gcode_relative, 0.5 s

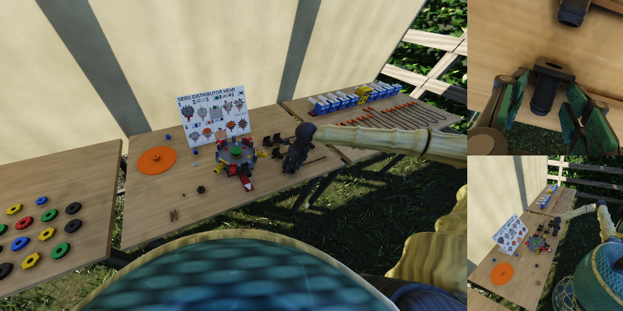R 615 -341 842, 0 0 -100, 31 -95 0, 50. Base. Head -4 48. Camera 129 -6 1492, 67 -4 -74, -6 -100 0

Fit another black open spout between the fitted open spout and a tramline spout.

G91 G1 X-0.6 Y0.0 Z-6.7
